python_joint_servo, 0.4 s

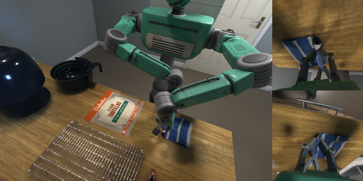R joints 93 -8 73 88 -100 -64 101, 423 158 30, 19 19 -96, 0 98 19, 5. L joints 100 17 60 82 -72 -80 -120, 519 160 29, -19 19 -96, 2 -98 -19, 4. Torso joints 387. Base. Camera 931 148 634, -67 -27 -69, -43 90 6
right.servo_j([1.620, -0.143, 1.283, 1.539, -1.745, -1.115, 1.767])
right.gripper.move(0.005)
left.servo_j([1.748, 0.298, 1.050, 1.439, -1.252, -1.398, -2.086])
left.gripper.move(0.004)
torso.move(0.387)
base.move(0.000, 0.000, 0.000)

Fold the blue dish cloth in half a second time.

right.servo_j([1.617, -0.108, 1.292, 1.574, -1.764, -1.072, 1.773])
right.gripper.move(0.000)
left.servo_j([1.762, 0.272, 1.036, 1.434, -1.256, -1.424, -2.063])
left.gripper.move(0.000)
